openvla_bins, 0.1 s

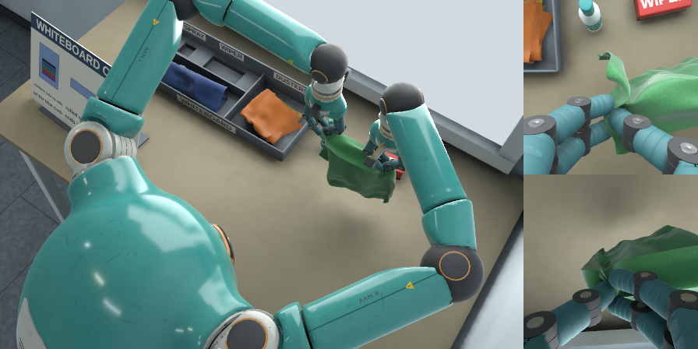R 259 -24 1199, 8 43 90, -79 -53 32, 0, tips 0 -5 146, 12 7 146, -12 4 146. L 136 -101 1243, 7 42 90, 79 53 -31, 0, tips 0 7 146, 12 -5 147, -12 -5 146. Base. Camera 1264, 3 -53 -85

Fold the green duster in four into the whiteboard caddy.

120 122 127 130 128 128 0 128 128 128 128 128 128 128 128 128 119 122 126 128 128 126 0 128 128 128 128 128 128 128 128 128 128 128 128
